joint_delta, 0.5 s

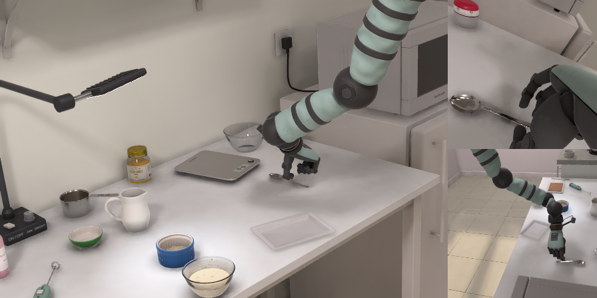R joints -13 18 49 63 -45 58, 460 -94 29, 25 -1 -97, -7 -100 -1, 13, tips 15 27 108, 23 66 109, 5 43 75, -11 40 66, -27 37 60. Torso joints 514. Camera -849 1322 865, 70 -62 -36, -68 -73 -8

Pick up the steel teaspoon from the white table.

R525568317412560634499t500500500i500500500m500500500r500500500l500500500
